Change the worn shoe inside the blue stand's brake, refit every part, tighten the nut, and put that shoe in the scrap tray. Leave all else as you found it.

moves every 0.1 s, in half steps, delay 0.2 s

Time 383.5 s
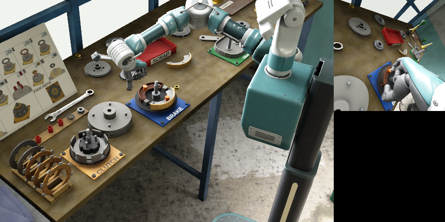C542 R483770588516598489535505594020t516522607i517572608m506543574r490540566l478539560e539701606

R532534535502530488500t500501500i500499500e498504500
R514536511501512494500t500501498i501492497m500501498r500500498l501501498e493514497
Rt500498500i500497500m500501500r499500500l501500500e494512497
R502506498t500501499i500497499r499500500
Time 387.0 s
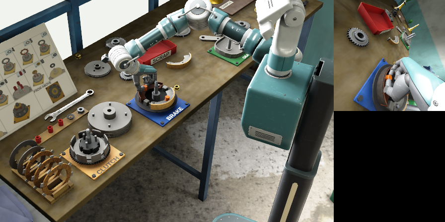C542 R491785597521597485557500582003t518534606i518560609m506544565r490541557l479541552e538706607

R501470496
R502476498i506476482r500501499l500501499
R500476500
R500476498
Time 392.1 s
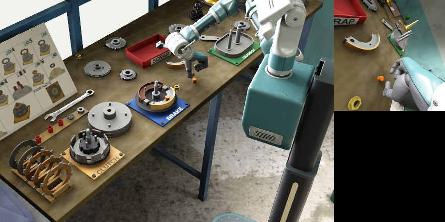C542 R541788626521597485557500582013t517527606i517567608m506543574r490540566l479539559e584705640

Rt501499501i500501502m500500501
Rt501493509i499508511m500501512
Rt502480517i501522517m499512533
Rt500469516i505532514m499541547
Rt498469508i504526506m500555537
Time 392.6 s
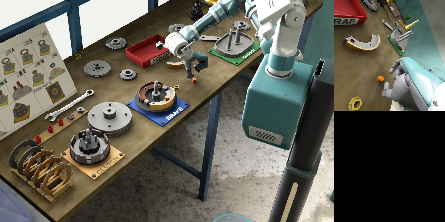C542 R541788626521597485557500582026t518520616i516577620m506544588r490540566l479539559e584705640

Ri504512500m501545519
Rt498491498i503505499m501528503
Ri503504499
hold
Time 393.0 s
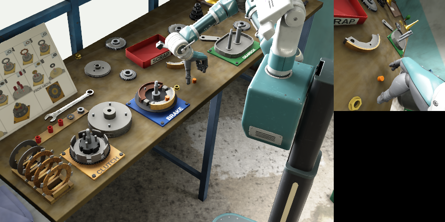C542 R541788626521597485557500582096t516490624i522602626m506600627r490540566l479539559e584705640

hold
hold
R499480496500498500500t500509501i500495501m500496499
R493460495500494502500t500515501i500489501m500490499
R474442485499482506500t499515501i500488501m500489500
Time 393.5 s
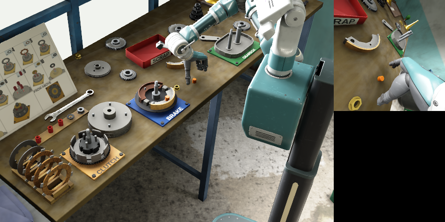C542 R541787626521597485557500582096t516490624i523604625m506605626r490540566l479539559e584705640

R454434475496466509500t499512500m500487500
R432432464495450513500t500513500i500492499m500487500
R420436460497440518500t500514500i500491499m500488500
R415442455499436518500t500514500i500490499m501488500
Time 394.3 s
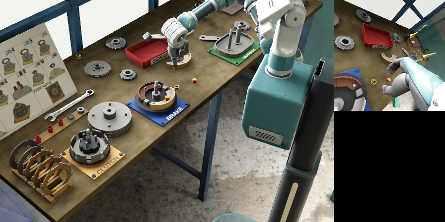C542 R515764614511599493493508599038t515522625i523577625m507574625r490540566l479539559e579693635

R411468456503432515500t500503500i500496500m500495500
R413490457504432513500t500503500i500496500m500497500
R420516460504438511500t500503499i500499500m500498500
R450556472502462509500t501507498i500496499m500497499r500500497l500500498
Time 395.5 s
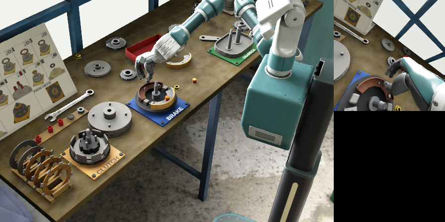C542 R490775602500600500433500574020t515529624i524564625m506564625r490540566l479539560e568699632

R502514500
R502530502
R502540500
R500536498
R501522496
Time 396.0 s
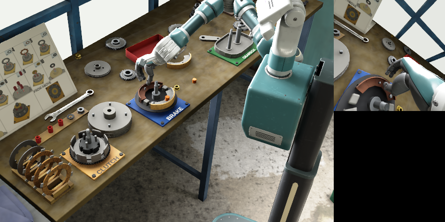C542 R490780602500600500433500574020t515529624i524564625m506564625r490540566l479540560e568702633

hold
R502502498
hold
Rt500500501
Rt500503500i500496500m500496500
hold
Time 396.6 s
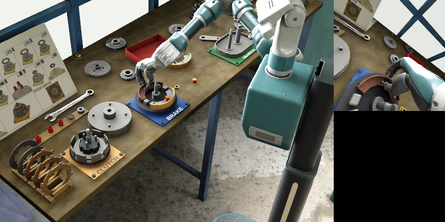C542 R490783602500600500433500574020t515529624i524564625m506564625r490540566l479540560e567703633

Rt500504500i500496500m500495500
Rt500504500i500496500m500495500
Rt500504500i500496500m500495500
Rt500505500i500496500m500495500
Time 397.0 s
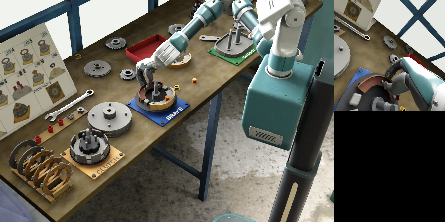C542 R490783602500600499433500574013t515531624i524560625m506559625r490540566l479540560e567703633

Rt500505500i500495500m500501500
Rt500506500i499500500
Rt500507500
Rt500507500
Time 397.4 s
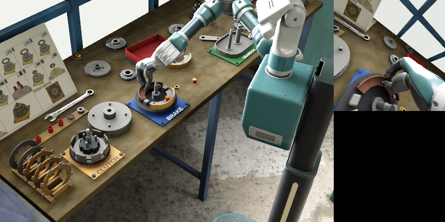C542 R490783602500600499433500574008t515534625i524557626m507558626r490540566l479540560e567703633

Rt500507499
Rt502521491i498489496m499490495r500500499l500500499
Rt505538478i497479491m498481490r500500497l500500497
Rt509548464i495472486m498475485l501500497
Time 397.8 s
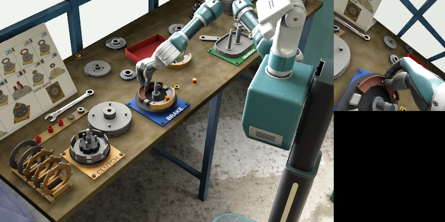C542 R490783602500600499433500574002t515541625i523557625m506558625r490540566l479540559e567703633

Rt508547465i493474486r500500497
Rt507548464r500500497l501501498
Rt509547465i492473485l500500498
Rm498476485r500500497l500500498
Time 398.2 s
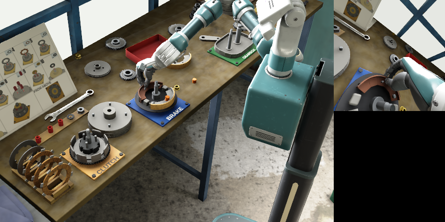C542 R489783602500600500433500574000t514543623i524556625m506556624r490540562l479540556e567703632

Ri494472485r500500497l500500498
R502500498
R502488498r500501497l500501498
R502476498
R500466500
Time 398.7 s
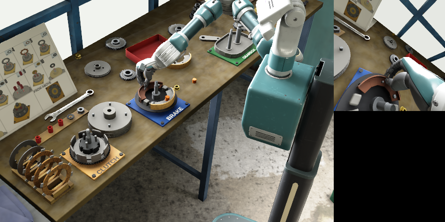C542 R490783602500600500433500574000t515542623i524556625m506556624r490540559l479540553e567703633

R502458500r499501499l500501498
R502448500
R500440502500502500500
R501438529500512500500r500502499e522470502
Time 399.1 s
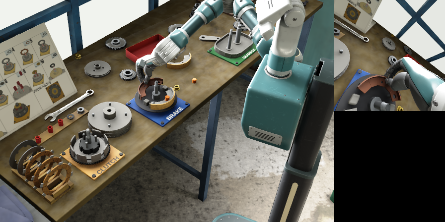C542 R490777603500600500433500574000t514542623i524556625m506556624r490541557l478541551e569700633

R504444564500524500500
R509472602500536500500
R511510620500542498500
R509550614500540498500
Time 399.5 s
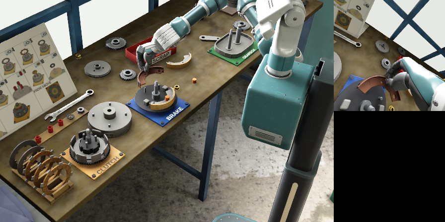C542 R490766611500600500442500581000t514542623i524556625m506556624r490543556l478542550e575696634

R507576589502532500500i493471484m498476486
R505590550502520500500
R503588515e482538500
R501568496e484528499
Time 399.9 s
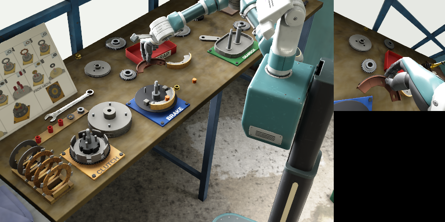C542 R491776633500600500464501593000t514542623i524556625m506556624r490543556l478542550e575703637

R501544494e486518497
R501526496
R503520496
R502512498
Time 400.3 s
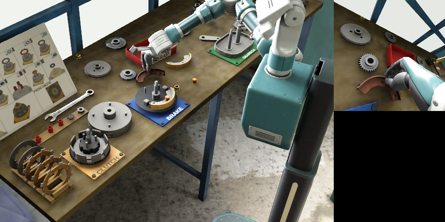C542 R491789633500600500466500594000t514542624i524555625m506556625r490543556l478542550e572708636

hold
hold
Rt508538477i494478488m498481489
R500498498t503514495i498492497m499493497
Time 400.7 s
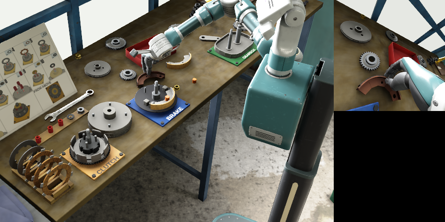C542 R491791633500600500466500594000t514542624i524555625m506556625r490543556l478542550e572708636

Rt500499500i500501500m499500500
Ri499502500m499501500
Rt500500499i500503500m500502500
Rt500499499i500503500m500502500
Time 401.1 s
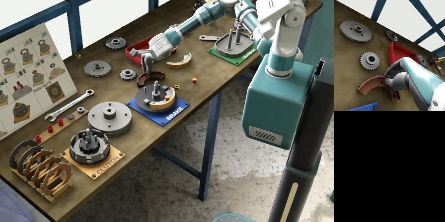C542 R491791633500600500466500594002t514539624i525556625m506557625r490543556l478542550e572708636

Rt500494499i500505500m500506500r500499501l500499501
Rt501488500i500507500m500510500r500499502l501497503
Rt501491501i499505500m500507500r500498506l500499504
Rt501495501m500502500r500499504l500499503
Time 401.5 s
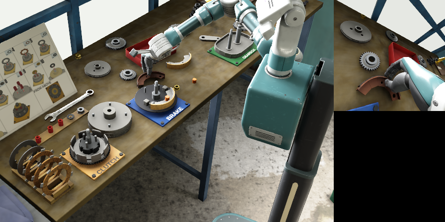C542 R491791634500600500466500594010t514536623i524560625m506562625r490543556l478541551e572708636

R503488496m500498500r500498506l501500506
R503470496r500499505
R508456502500516502500
R517452505500540500500t500501500r500500502
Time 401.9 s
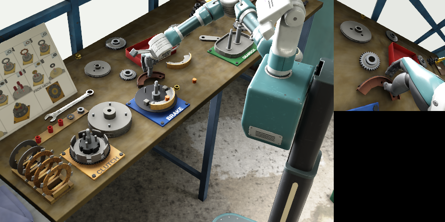C542 R492790633500600500466500594021t515529624i524564625m506565625r490540563l479539557e572707636

R526460511500564500500t500499500i500501500m500501500
R532472512502578500500t500499500
R536486515502584500500t500499500
R538492515500586500500e472504486
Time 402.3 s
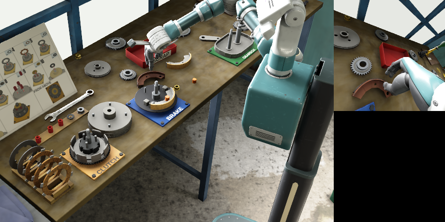C542 R495782635500600499496501600021t515529624i523565625m506565625r490540566l479540559e570705635

R540494516500586498500
R538494515500586498500
R538498514500586500500
R538500514500586500500
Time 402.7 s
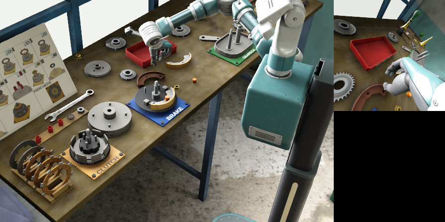C542 R503780639500600500553500585023t515528624i524565625m506566625r490540566l479540559e566706633

R538502515500584500500
R538502515500584500500e496514501
R540502516500586500500e500504502
R540500514502586500500e509504506
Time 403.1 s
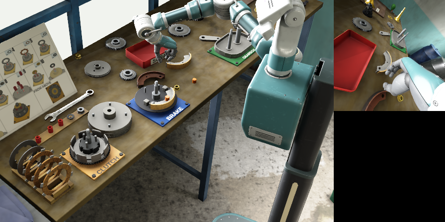C542 R510780642500600500591500541023t515528624i524565625m506566625r490540566l479540559e565710633

R538500515502586500500
R538502515500584500500
R538502515500584500500
R540502514500586500500
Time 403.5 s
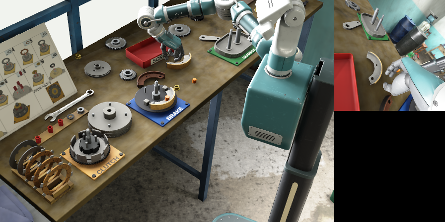C542 R517781646500600500598500481023t515528624i524565625m506566625r490540566l479540559e569712635

R536500513500582500500
R534502513500576500500
R529500510500564500500
R523500507500548500500e539502512
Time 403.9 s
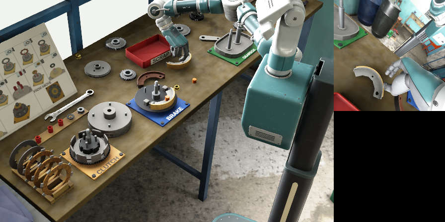C542 R524781649500600500572500431023t515528624i524565625m506566625r490540566l479540559e579715640

R514500503500528500500e519500506
R504498499502512500500e506496501
hold
R501498496
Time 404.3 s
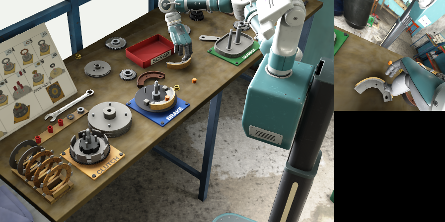C542 R528782651500600499548499412023t515528624i524565625m506566625r490540566l479540559e585715642

hold
hold
hold
R501512496
R499526494
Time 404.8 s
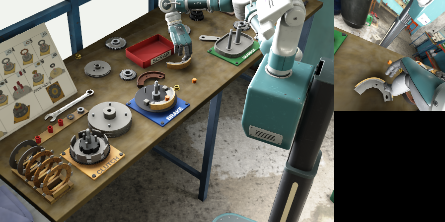C542 R528782651500600500548500412023t515528624i524565625m506566625r490540566l479540559e585714642

R499536494
R499538496
R501536496
R501532496
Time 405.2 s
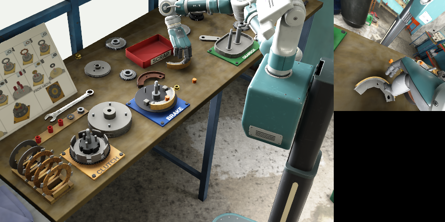C542 R528787651500600500548500412023t515528624i524565625m506566625r490540566l479540559e583717641

R503518496
hold
hold
hold
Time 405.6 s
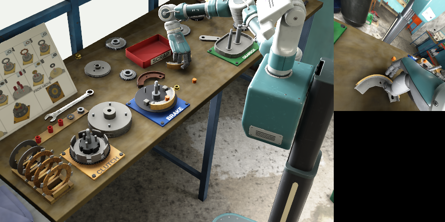C542 R528791651500600501548501412023t515528624i524565625m506566625r490540566l479540559e583718641

R502504498
R502500498t500502500i500497500m500498500
Rt500504500i500495500m500495500
R503498496i500495500
Rt500504500i500495500m500495500
Rt500504500i500495500m500495500
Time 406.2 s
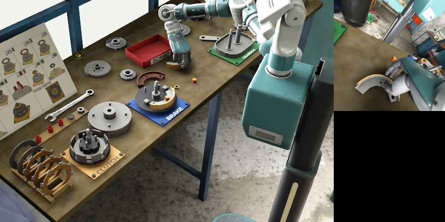C542 R527791651500600501548501412018t515530624i524562625m506563625r490540566l479540559e583718641

R501500496t500504500i500495500m500495500
Rt500504500i500494500m500495500
R501500496t500505500i500499500m500495500
Rt500505500m500500499
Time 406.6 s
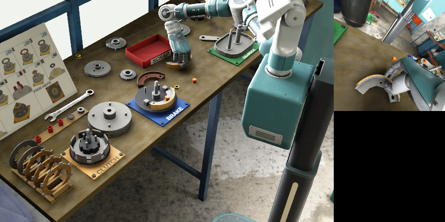C542 R528791651500600500548500412009t515533624i524557626m506557625r490540566l479540559e583718641

Rt500505500m500501500
Rt501511496i499492497m500494497
Rt504530486i496481493m499483492r500500498l500500498
Rt507544471i494473486m498475485r500500497
Rt508548466i493472484m497474483l500500497
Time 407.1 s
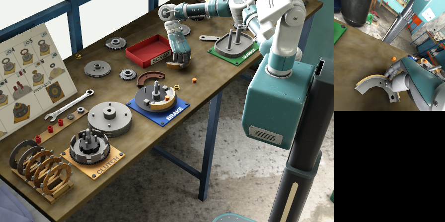C542 R528791651500600500548500412003t515537624i524555626m506555625r490540566l479540559e583718641

Rt508548466i493472484m496474483r500500497
Rr500500497l501501498
Rl501501498
Rr500500497l500501498
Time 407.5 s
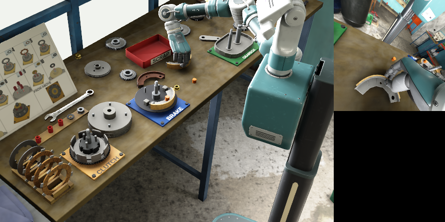C542 R528791651500600500548500412000t515539624i524554625m506554625r490540562l479540556e583719641

hold
Rr500501497l500500498
R501488496
R501470496l500501498
R501438496
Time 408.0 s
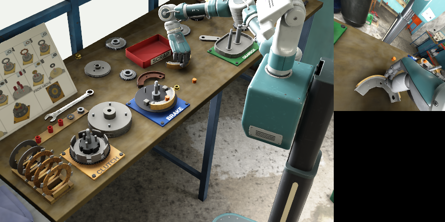C542 R528791651500600500548500412000t515539624i524554625m507554625r490541558l479541553e583718641

R501408496r500501499
R492400486500480500500
R481420472500450500500
R467446459500424500500r499501499
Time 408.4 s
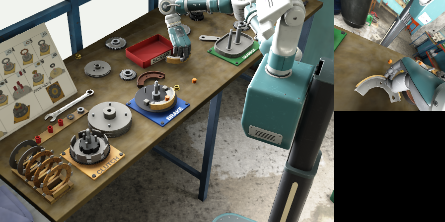C542 R527778651500600500549500413000t515539624i524554626m507554625r490542557l478542551e585712641

R462466454500414500500e437474476
R464478454500412498500e441458468
R468484455500412498500e449460470
R468486455500414500500e458470474
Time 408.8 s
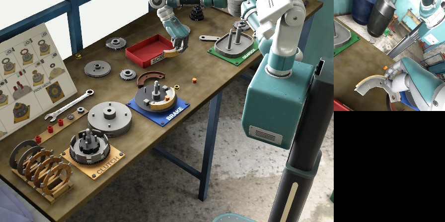C542 R521768643500600500586500448000t515539624i524554626m507554625r490542556l478542551e574706637

R468490455500414500500
R466492455500414500500e468470474
R466492453500412500500e471462472
R466490453500412500500e478468477
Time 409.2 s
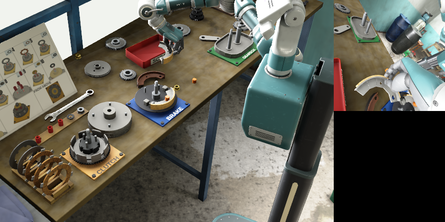C542 R515766635500600500600500507000t515539624i524554626m507554625r490542556l478542551e567700632

R466492455500414500500e485476483
R466494457500414500500
R466494455500414500500
R466494453500412500500
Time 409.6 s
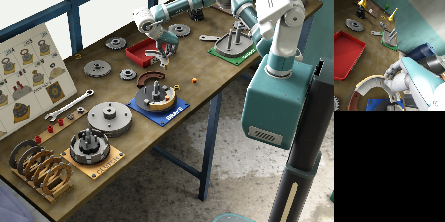C542 R508765626500600500578500563000t515539624i524554626m507554625r490542556l478542551e564694628

R466494453500412500500
R468496455500414500500
R468498455498414500500
R468500455498414500500
